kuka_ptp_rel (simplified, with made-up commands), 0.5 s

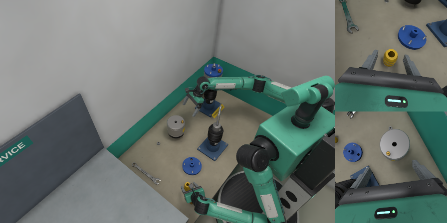R joints 73 3 -73 72 -101 72 -23, 640 169 869, 3 47 -88, 100 -7 0, 110. L joints -39 -4 48 125 -107 64 -63, 271 446 686, 79 -19 -58, -23 -97 0, 68. Torso joints 557. Base. Camera -193 844 2091, 56 -34 -76, -55 -83 -4

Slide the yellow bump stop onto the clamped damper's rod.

R: PTP_REL {A1 -0.01, A2 0.02, A3 -0.02, A4 0.07, A5 -0.03, A6 -0.02, A7 0.05}
L: PTP_REL {A1 2.64, A2 -0.47, A3 -2.44, A4 -3.70, A5 -2.38, A6 -1.66, A7 -2.03}
